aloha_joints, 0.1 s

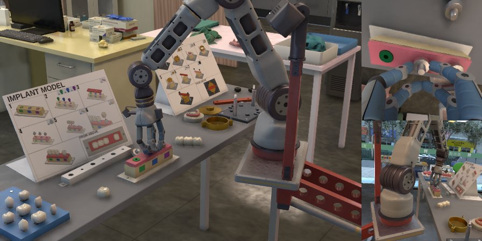R joints -32 22 115 8 50 123, 660 263 77, -17 2 -99, -12 -99 0, 23, tips 18 -20 146, 18 19 146, -18 5 142, -18 -5 142. Torso joints 369. Base. Camera 82 1785 826, 28 -88 -37, -95 -30 0
[-0.566, 0.390, 2.013, 0.140, 0.878, 2.155, 0.18, 0.018, -0.020, 0.146, 0.018, 0.019, 0.146, -0.018, 0.005, 0.142, -0.018, -0.005, 0.142, 0.369, 0.000, 0.000, 0.000]

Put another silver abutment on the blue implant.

[-0.549, 0.370, 2.052, 0.226, 0.795, 2.608, 0.06, 0.019, 0.002, 0.137, 0.021, -0.011, 0.132, -0.018, -0.009, 0.134, -0.018, 0.008, 0.134, 0.369, 0.000, 0.000, 0.000]
